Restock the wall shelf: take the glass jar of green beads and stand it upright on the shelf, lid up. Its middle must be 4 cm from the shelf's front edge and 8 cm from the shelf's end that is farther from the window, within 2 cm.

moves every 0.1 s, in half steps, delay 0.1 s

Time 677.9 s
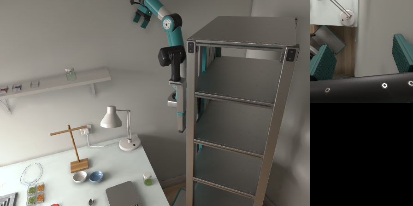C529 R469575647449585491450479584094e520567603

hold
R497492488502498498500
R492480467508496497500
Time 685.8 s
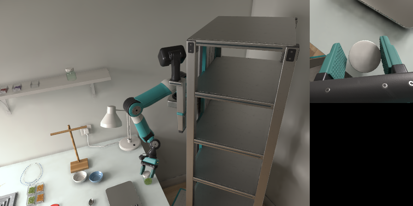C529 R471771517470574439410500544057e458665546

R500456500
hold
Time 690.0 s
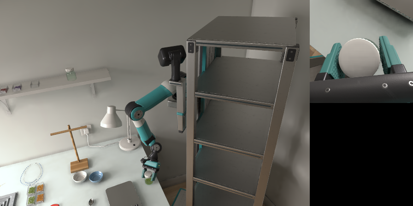C529 R472780517470573439410500544055e461674546

R498432500
R498442500
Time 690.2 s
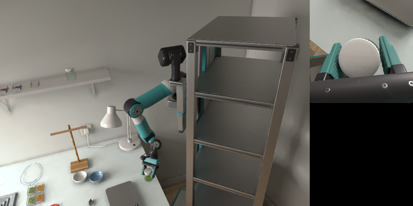C529 R473771517470574439410500544055e459665545

R500464500
hold
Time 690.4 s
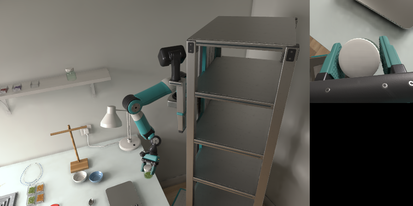C529 R472766517470574439410500544055e458661545

hold
hold
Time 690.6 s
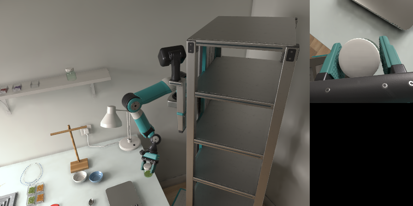C529 R472765517470573439410500544055e458661546

R496480500
R490456499502498500500
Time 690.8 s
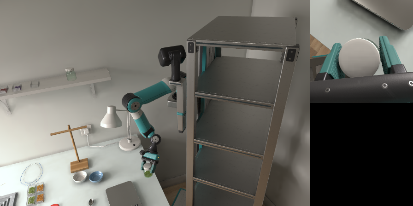C529 R472765517470573439410500544055e458661546

R484434499
R478420501500498500500
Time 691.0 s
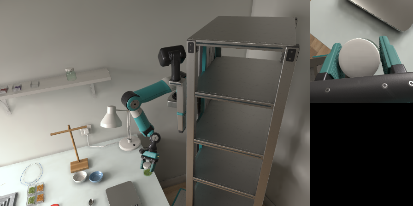C529 R472761517471574439410500543055e458656546

R472406504
R467396508
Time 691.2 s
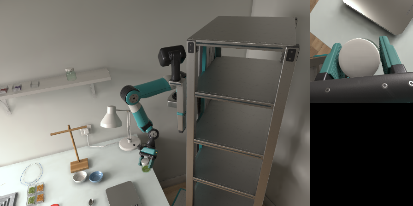C529 R469750517471574439409500542055e457641548

R465394512
R463394514
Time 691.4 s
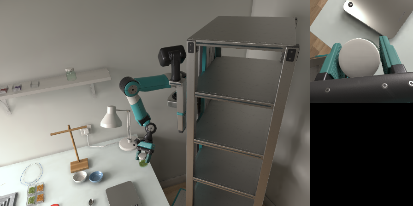C529 R466742518471574439409500542055e457634550

R461392517
R463394520
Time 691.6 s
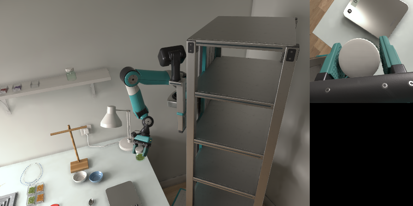C529 R461728519471574439409500542055e461614557

R462396524500502500500
R462396526500504500500
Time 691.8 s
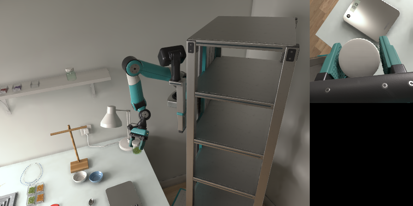C529 R457717522471574439409500542055e467603563

R460394529500506500500
R460394531500508500500
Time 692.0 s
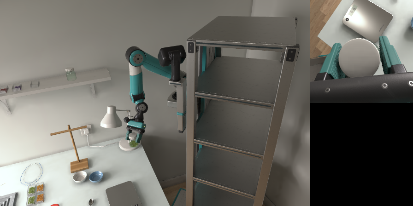C529 R453706525470574439410500544055e474592569

R460398535500508500500
R457400537500510502500
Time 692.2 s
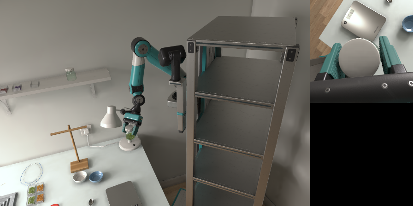C529 R449695528469574440412500547055e482583574

R455402541500512502500
R457404543500512500500
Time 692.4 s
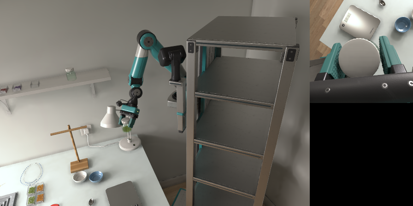C529 R446687531467574441413500549055e486580577

R455404549500512500500
R454404551500514500500
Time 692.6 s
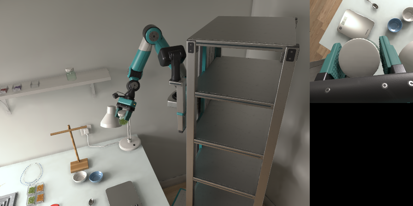C529 R440674537464574443416500554055e498573584

R454408551500516500500
R454406555500516500500
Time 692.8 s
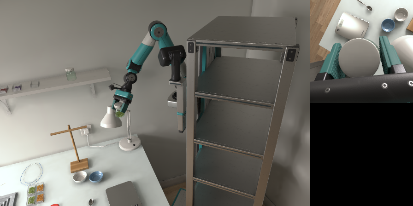C529 R435665543461574445419500558055e504570587

R454412555500516500500
R454414559500516502500
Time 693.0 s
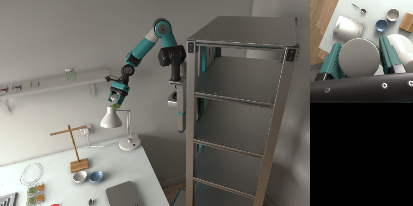C529 R432657547459574447421500562055e507569588

R454414563500518502500
R453418567500518500500
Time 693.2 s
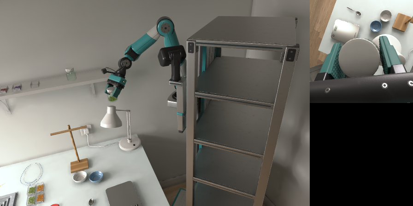C529 R427648553455574449425500566055e511568590

R451420573500520500500
R451428579500522500500
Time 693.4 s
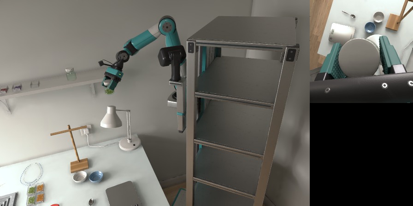C529 R422640560452574452429500571055e513567591

R448438585500522502500
R446452589500522502500
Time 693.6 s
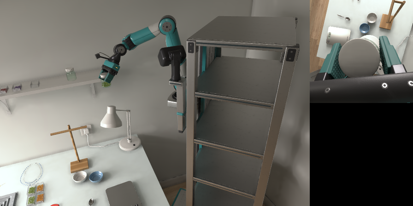C529 R417632568449574456435500576055e513567592

R444470592500522500500
R446486591502522500500
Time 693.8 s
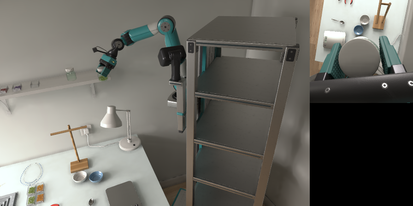C529 R412626578445573460441500581055e511568594

R452502581502518502500
R459514571500516502500
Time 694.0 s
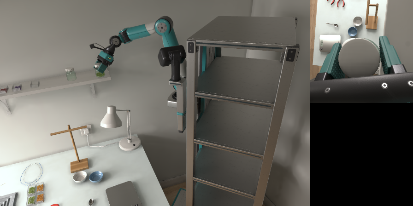C529 R406625587442574465448500585055e508569597

R466522554500512500500
R475526538500510500500
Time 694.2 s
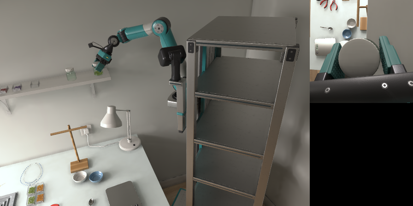C529 R401627596440573469454500589055e502571600

R482522527500508500500
R491516515
